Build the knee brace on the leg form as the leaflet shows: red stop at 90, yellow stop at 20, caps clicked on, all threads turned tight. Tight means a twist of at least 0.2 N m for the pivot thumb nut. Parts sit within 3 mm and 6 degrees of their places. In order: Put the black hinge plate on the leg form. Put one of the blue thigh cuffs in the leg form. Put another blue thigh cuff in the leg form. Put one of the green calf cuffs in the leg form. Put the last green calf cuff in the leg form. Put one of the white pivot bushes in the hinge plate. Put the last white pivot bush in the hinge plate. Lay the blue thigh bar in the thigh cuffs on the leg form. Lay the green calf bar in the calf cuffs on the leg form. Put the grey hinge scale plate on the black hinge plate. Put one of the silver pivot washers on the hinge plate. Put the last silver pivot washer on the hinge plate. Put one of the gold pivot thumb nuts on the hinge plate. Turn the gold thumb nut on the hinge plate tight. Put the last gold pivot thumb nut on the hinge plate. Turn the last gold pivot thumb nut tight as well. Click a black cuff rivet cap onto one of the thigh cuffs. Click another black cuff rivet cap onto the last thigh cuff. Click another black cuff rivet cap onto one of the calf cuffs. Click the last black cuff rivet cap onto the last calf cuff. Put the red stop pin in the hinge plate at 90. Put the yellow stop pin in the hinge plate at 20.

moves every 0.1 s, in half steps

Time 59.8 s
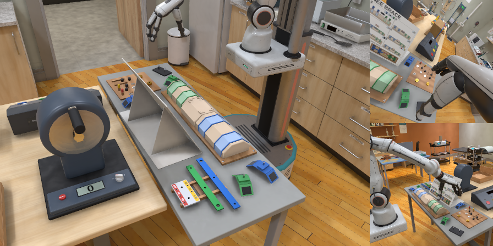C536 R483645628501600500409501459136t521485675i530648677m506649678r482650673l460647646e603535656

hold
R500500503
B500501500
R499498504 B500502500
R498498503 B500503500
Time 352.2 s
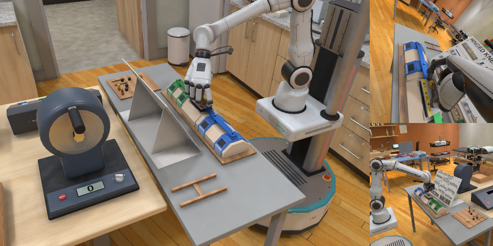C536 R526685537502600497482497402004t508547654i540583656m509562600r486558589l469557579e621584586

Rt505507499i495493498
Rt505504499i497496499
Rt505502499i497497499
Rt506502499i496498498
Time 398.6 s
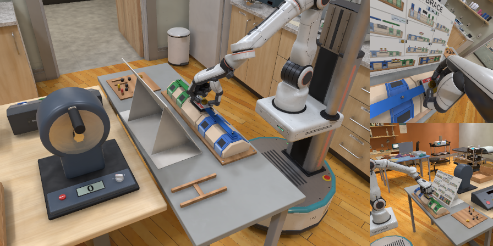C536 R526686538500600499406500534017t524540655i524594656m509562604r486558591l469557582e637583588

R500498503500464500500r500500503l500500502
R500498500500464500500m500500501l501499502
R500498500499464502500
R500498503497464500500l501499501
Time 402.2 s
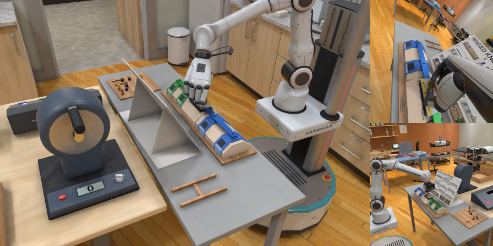C536 R526686537501600500482500402009t524543654i525585656m509562603r486557592l470556583e621584585

Rt501509497i502492497m500500495r500500496l501501496
Rt501510497i502490496m500500496r500500496l501501496
Rt501512496i501488495m500500496r500500496
Rt501513495i502487494m500500496r499501496l500501497
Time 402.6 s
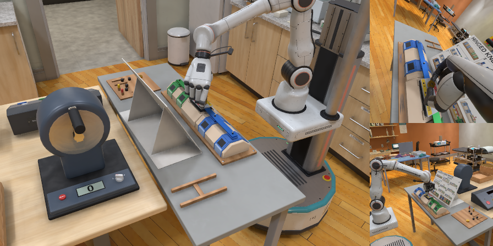C536 R526686537501600500481500402008t524544654i525585656m509562597r486557586l470557578e621584585

Rt501514495m500500496r499501496l500501497
Rm500500496r500501496l500501497
R502498501500506500500i502487494m500501496r500501496l500501497
R502500501500522500500
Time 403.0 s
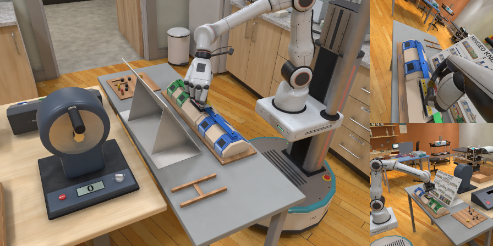C536 R526686537502600500480500402008t524544654i526585656m509562591r486558581l469558574e621584585

R503502502500532500500t502514494m500502498r499502498l500501499
R503500502500536503500
R500500503500536503500
R500500503499536502500
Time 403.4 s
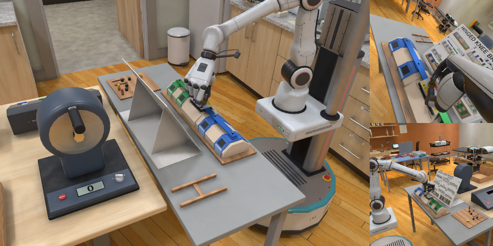C536 R526686537502600499452500412008t522545654i525584656m509564589r485560580l469559573e629583586

R500498503500538500500
R503498502502538501500t504511496i502489495m500500499r500501499
R503500502502536501500t505513495i502488494
R503500502500536503500
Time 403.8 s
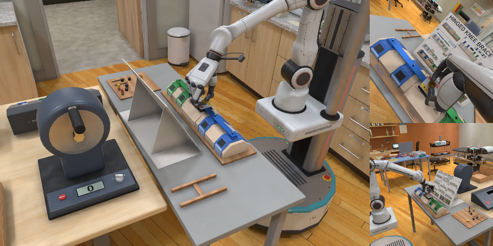C536 R526686537502600499430501429007t522545654i525584655m509564589r486561579l469559573e636583588

R502500504500538503500
R503498502502538501500
R502498501500536500500
R502500501500536500500
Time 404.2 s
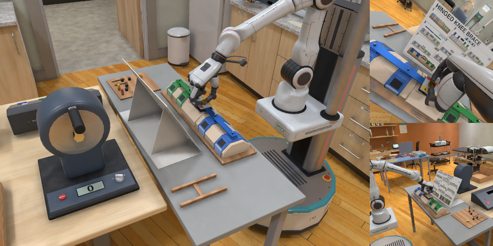C536 R526686537502600498413501451007t522545654i525584655m509564588r486561579l469559573e641583589

R503498502502536501500
R503498502502536501500
R504500501502536501500
R504500501502538501500
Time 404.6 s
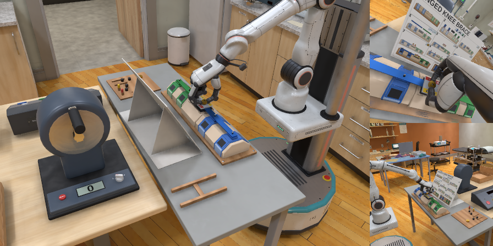C536 R526686537501600498404501473007t521545654i525584655m509564588r486561579l469559572e644583591

R503500502500538500500
R503500502500538500500
R503500502503538500500
R503500502503538500500t507513495i502488495
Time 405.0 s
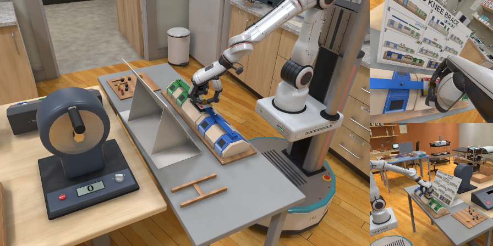C536 R526686537501600498400501504007t520545654i525584655m509564588r486561579l469559572e643583591

R503500502503534500500
R503500502503524500500
R503500502501516498500
R503500502500514500500
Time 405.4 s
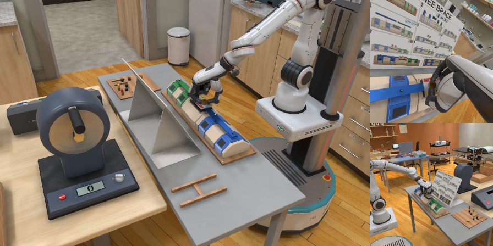C536 R526686537500600498402501519008t520545654i525585656m509564588r486561579l469559572e640583590

R502498501500498500500
Rt509513494
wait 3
Rt505510496i501492496
Rt501503499i500497499
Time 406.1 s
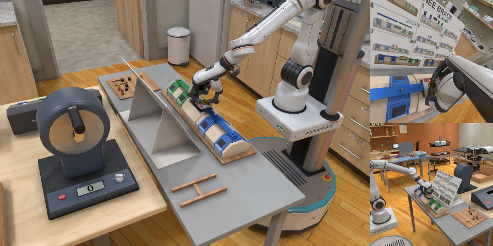C536 R526686537500600498401501516008t521545654i525585656m509564588r486561579l469559572e641583590

Rt500499500i500501500
Rt501498500i500501500
Rt501498500i500501500
R500500503t501498500i500502500
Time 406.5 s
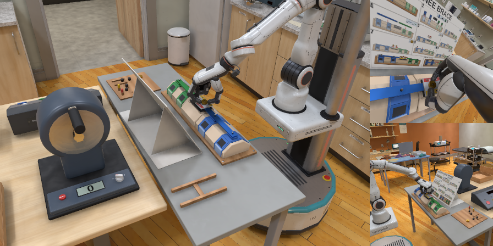C536 R526686537500600498401501517012t521543654i525587656m509564588r486561579l469559572e641583590

Rt500495500i499506500m500499503r500499502l500499502
Rt502496500i499507500m500498509r500499505l501497504
Rt502499500i499504500m500497511r500498505l502496506
Rm499499510r500498509l501498507
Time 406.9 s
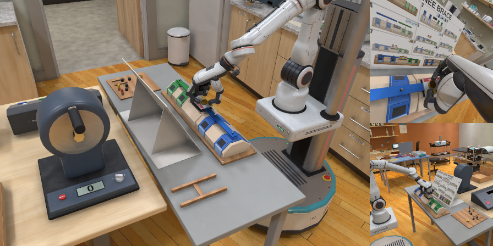C536 R526686538500600498402501517017t523539654i524594656m509561599r486558585l470556578e640583590

Rm499500507
Rm500501505r500499506l500501504
Rr500500503l501500503
Rr500500502
Rr500500501
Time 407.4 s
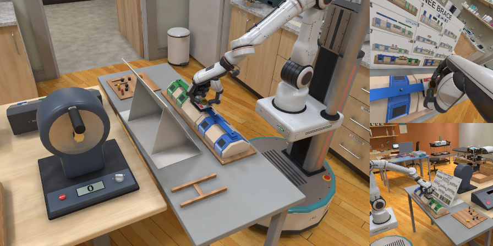C536 R526686538500600498402501517017t523540654i524594656m509562605r486557593l470556584e640583590

R499494502t501498500i500501500r500500501l500500501
R498476503
R492460511
R477460533500498500500
